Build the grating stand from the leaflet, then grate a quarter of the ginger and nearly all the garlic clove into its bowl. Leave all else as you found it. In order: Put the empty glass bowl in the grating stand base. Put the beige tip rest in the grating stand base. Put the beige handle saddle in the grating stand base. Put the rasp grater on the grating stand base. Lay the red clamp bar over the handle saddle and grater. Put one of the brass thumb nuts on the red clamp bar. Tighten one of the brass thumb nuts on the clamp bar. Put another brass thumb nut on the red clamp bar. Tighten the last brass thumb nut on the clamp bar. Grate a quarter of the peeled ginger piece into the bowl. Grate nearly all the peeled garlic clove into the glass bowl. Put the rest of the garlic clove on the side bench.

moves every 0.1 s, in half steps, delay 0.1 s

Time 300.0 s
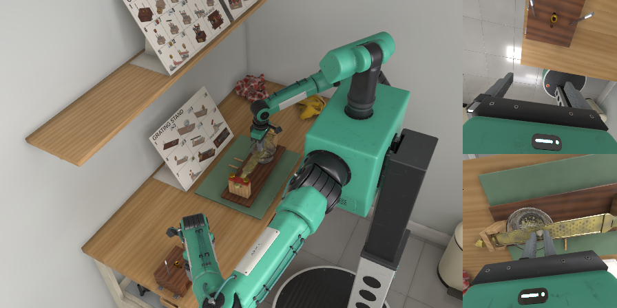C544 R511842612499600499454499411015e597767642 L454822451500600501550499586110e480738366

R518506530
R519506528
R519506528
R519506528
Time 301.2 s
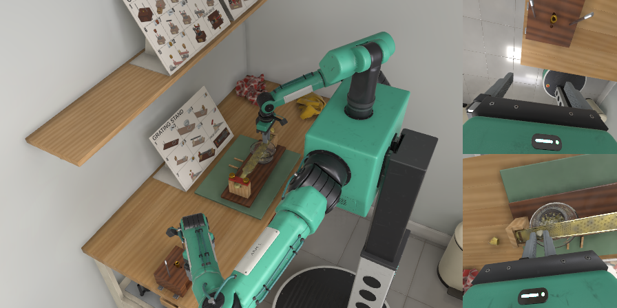C544 R517843624499600500454499411015e606762644 L454822451500600501550499586110e480739366

R504498502
R500492496
R485492469
R469494440
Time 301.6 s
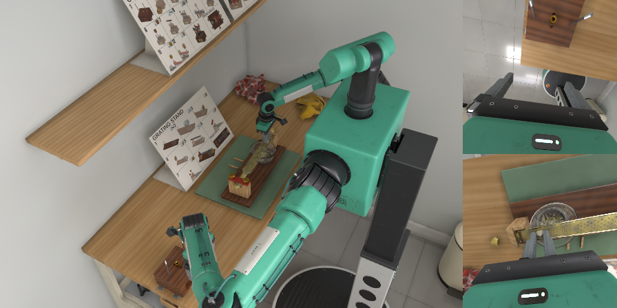C544 R517842624499600500454499411015e606762645 L454822451500600501550499586110e480739366

R462496423e443522488
R463498426e444522486
R475506453e463516489
R494512486
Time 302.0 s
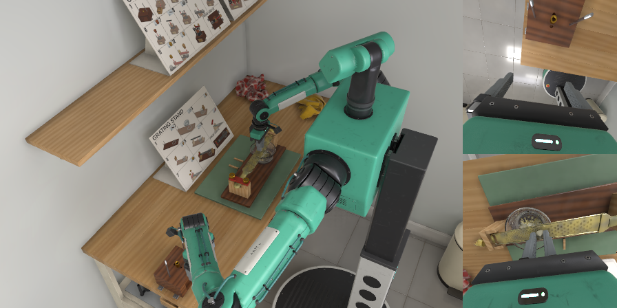C544 R509842609499600500454499411015e596766642 L454822451500600501550499586110e480738366

R509508509
R515506522
R519506528
R518506530
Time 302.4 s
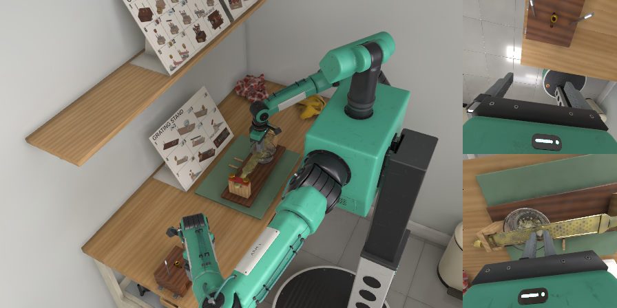C544 R509843610499600500454499411015e596766642 L454822451500600501550499586110e480738366

R519506528
R519506528
R521506529
R518506530
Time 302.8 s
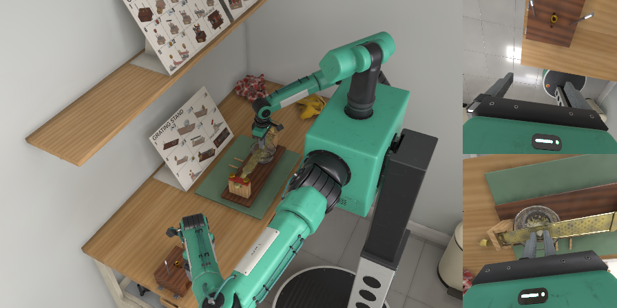C544 R512843616499600500454499411015e600765643 L454822451500600501550499586110e480738366

R518506530
R518506530
R517506527
R517504527
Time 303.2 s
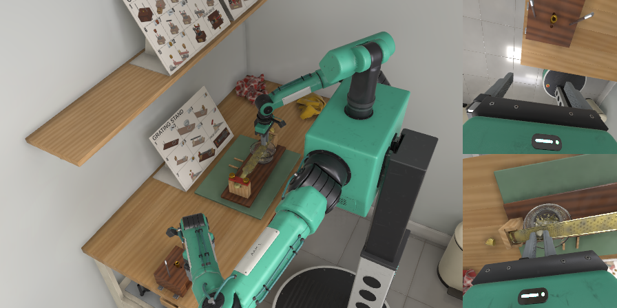C544 R515843621499600499454499411015e603763644 L454822451500600501550499586110e480739366

R514500521
R504494505
R487492470
R470492438
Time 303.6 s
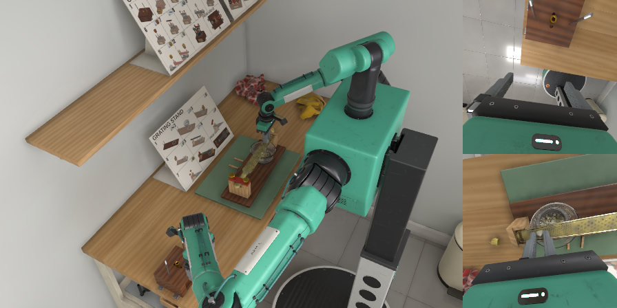C544 R517843625499600500454499411015e606762645 L454822451500600501550499586110e480739366

R460496422
R461500425
R477506454
R494510486
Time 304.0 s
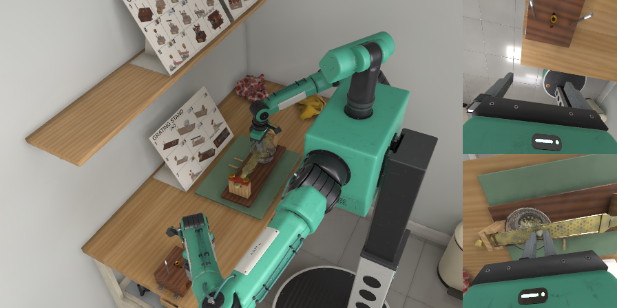C544 R509842609499600500454499411015e596766642 L454822451500600501550499586110e480738366

R509508509
R514506521
R519506528
R518506530
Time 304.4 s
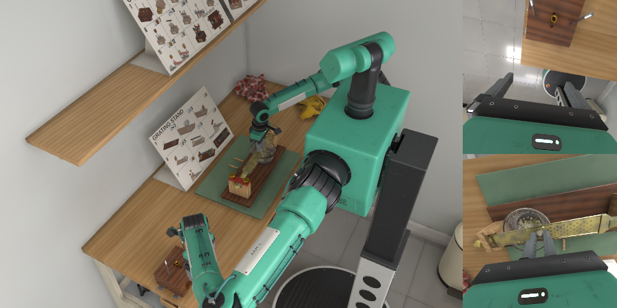C544 R509843610499600500454499411015e596767642 L454822451500600501550499586110e480738366

R518506530
R518506530
R518506530
R519506528
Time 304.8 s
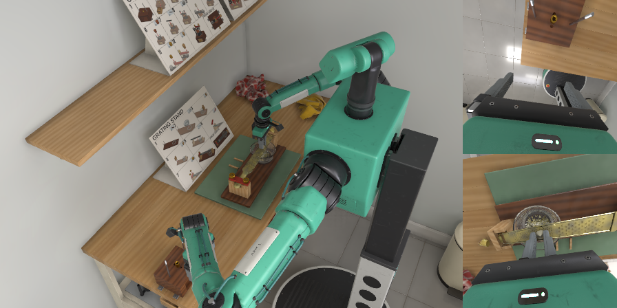C544 R512843616499600500454499411015e600765643 L454822451500600501550499586110e480738366

R519506528
R518506530
R518506530
R517504527
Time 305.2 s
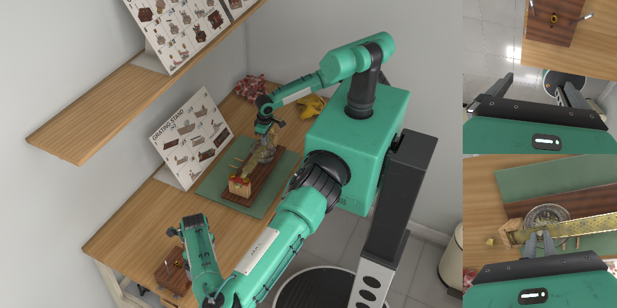C544 R515843622499600499454499411015e604763644 L454822451500600501550499586110e480739366

R513498518
R504494502
R485492469
R469492440
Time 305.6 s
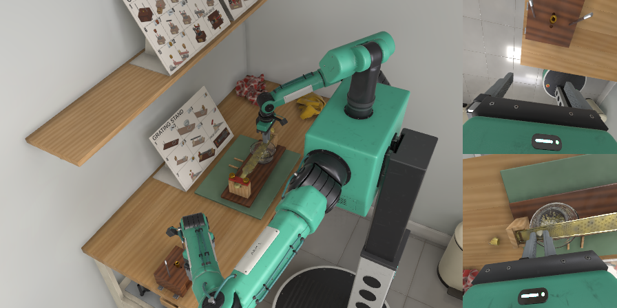C544 R517843625499600500454499411015e606762645 L454822452500600501550499586110e480739366

R461496425
R463500426
R477506454
R495510484
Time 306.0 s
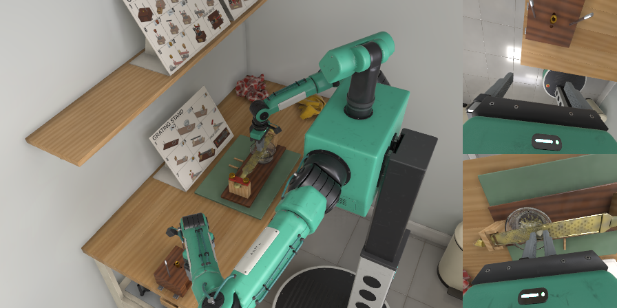C544 R509842609499600500454499411015e597767642 L454822451500600501550499586110e480738366

R509508509
R514506521
R519506528
R518506530
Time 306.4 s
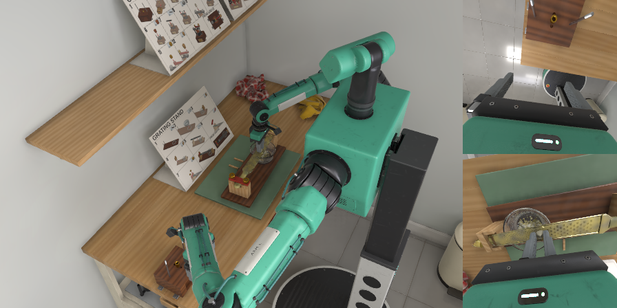C544 R510843611499600500454499411015e596767642 L454822451500600501550499586110e480738366

R518506530
R518506530
R518506530e512486507
R519506528
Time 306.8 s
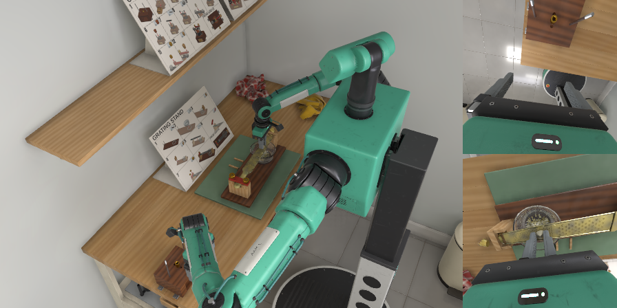C544 R513843616499600499454499411015e600765643 L454822451500600501550499586110e480738366

R519506528
R519506528
R518506530
R517506527
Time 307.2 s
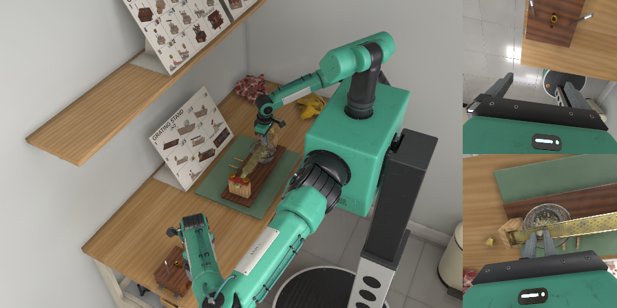C544 R515843622499600499454499411015e603763644 L454822451500600501550499586110e480738366

R513506518
hold
hold
hold
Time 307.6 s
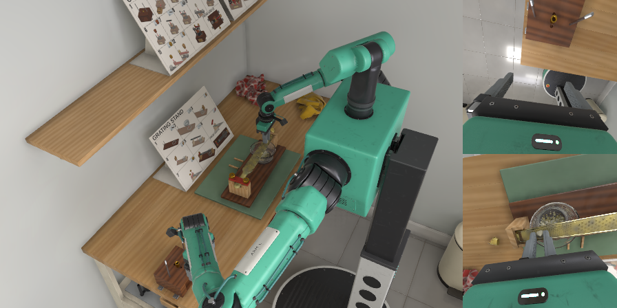C544 R517843625499600500454499411015e606762645 L454822451500600501550499586110e480738366

hold
hold
hold
R502496501
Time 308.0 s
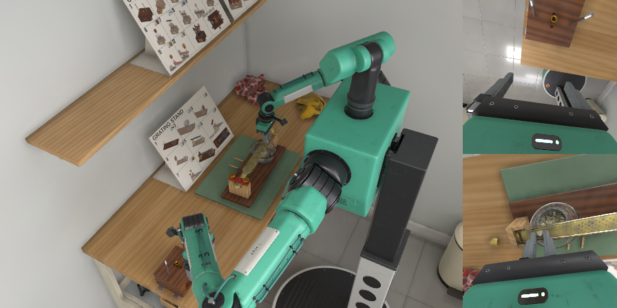C544 R517843625499600500454499411015e606762645 L454822451500600501550499586110e480738366

R500490496
R485488469
R470492438
R460496422
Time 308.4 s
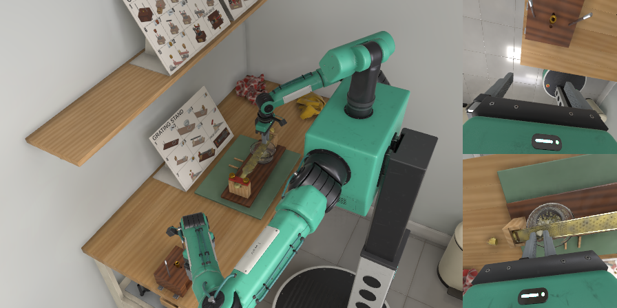C544 R515842621499600499454499411015e604762645 L454822452500600501550499586110e480738366

R463500426
R478508452
R495514484
R509510509
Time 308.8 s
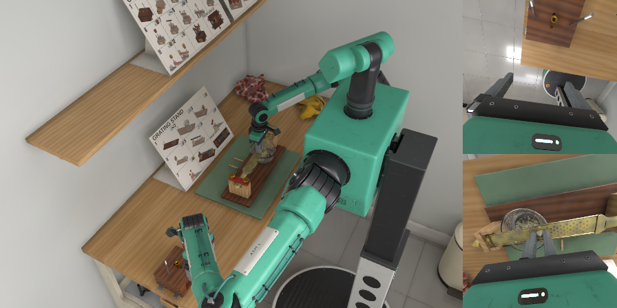C544 R508843608499600500454500411015e595767642 L454822451500600501550499586110e480738366

R515504522
R519506528
R518504530
R516506529
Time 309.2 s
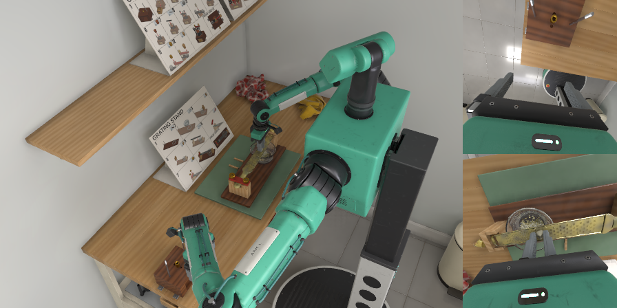C544 R511843612499600500454499411015e597766642 L454822451500600501550499586110e480738366

R516506529
R519506528
R518504530
R518506530
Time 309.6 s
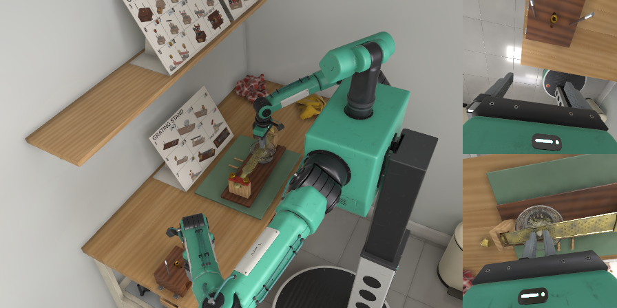C544 R513843617499600499454499411016e601765643 L454822451500600501550499586110e480738366

R518506530
R517504527
R515504526
R513504518
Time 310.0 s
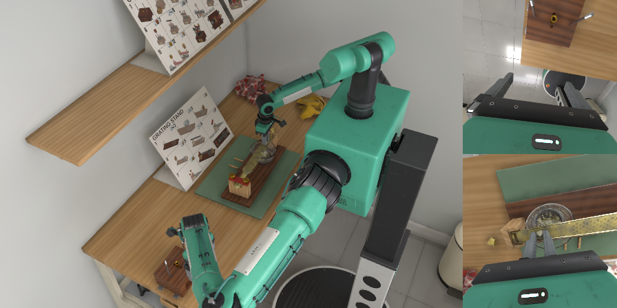C544 R516843623499600500454499411015e604763644 L454822451500600501550499586110e480738366

hold
R504504502
hold
hold
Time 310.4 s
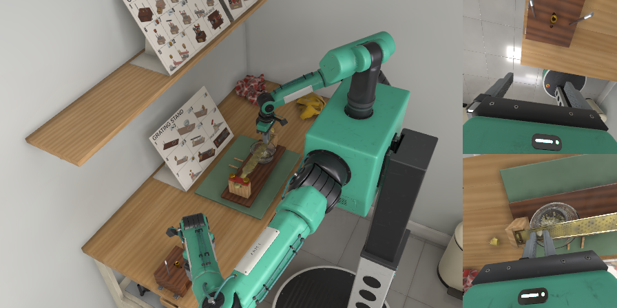C544 R517843625499600500454499411015e606762644 L454822451500600501550499586110e480738366

R502498501
R500492496
R485490469
R468492437
